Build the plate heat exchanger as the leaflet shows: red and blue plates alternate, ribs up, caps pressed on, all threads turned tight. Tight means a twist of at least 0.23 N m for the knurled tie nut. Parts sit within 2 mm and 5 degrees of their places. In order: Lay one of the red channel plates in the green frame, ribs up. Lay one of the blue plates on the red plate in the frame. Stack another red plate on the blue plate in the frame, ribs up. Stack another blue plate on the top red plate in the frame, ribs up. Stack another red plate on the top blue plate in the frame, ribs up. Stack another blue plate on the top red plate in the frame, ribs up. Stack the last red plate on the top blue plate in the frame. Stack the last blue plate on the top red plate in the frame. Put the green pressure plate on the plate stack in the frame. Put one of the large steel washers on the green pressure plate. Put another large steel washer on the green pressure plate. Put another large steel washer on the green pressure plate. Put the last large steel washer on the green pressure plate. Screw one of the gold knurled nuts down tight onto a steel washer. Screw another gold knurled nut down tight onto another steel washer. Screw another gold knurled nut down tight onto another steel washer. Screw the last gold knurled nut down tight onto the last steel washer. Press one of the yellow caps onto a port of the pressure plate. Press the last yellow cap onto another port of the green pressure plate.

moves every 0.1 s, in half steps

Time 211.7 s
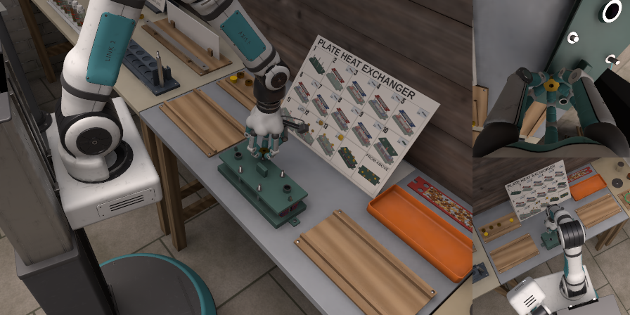C546 R524700449500600500401500484022t500481646i518494647m512515646r490515647l482494646e463560421

R500508498
R498508498i487505493m493490494r506489494
R498510498
R498508498
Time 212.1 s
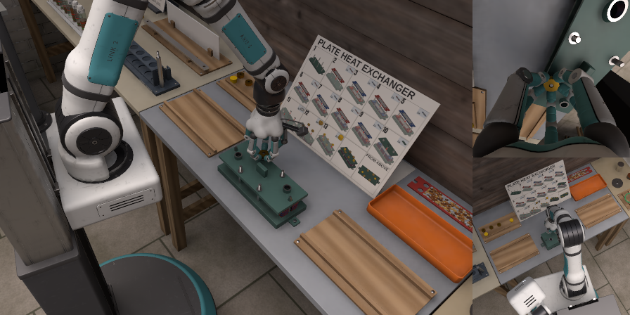C546 R524702449500600500401500484022t500481646i518494647m512516646r489515647l482494646e464561422

R500504498
R500500498
hold
R500498498
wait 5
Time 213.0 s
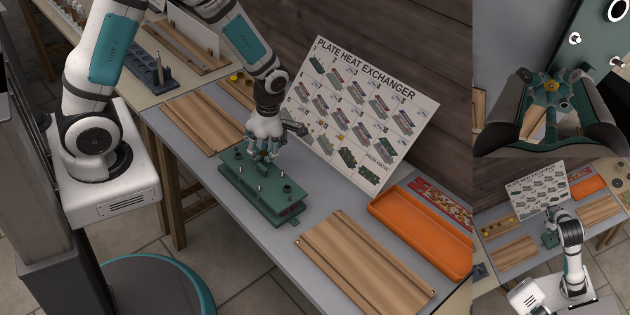C546 R524702449500600500401500484022t500481646i518494647m511516646r489515647l482494646e464561422

R500498498502544500500t500513493i481505489m490484490r511484489l516506491
R500498498502588500500t500515492i479506487m488482488r512481487l519507489
R500498498500602500500
R500498498500602500500i479507487m488482487
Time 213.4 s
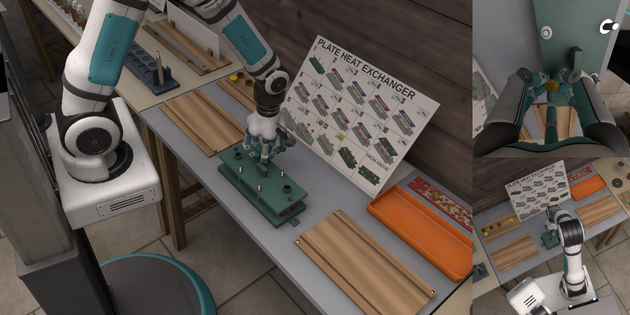C546 R524702449500600500411500545021t500481646i518494646m511516646r490515647l483495646e465561422

R500498498500602500500
R500498498500602500500
R498498498500604500500
R498498498500604498500
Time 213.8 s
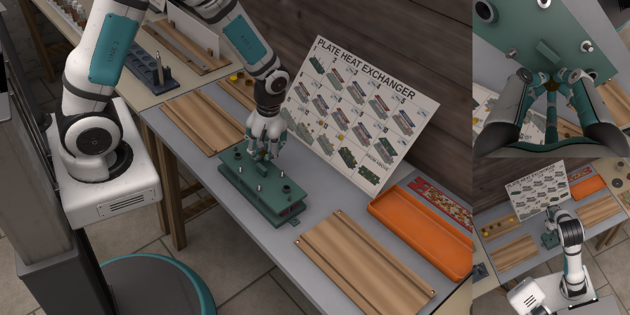C546 R524702449500600500468500595021t500481646i518494646m512515646r491515647l483495646e465561422

R498498498500602500500
R498498498500602500500
R500498498500604500500
R498498498502604500500
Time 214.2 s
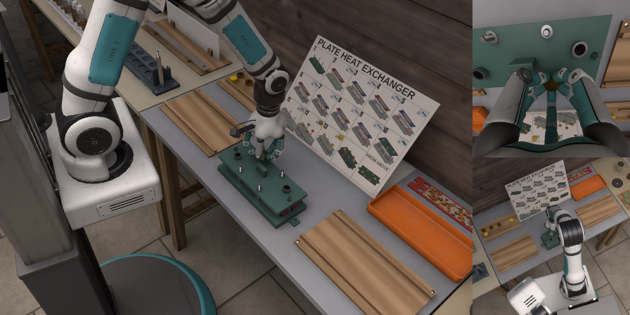C546 R524702449500600500545500590021t500481646i518494646m511515646r491515647l483495646e465561422

R498498498502602500500
R500498500500602500500t501515492i479509487m488482488r510481487l518506489
R500498500500602500500
R500498500500604500500
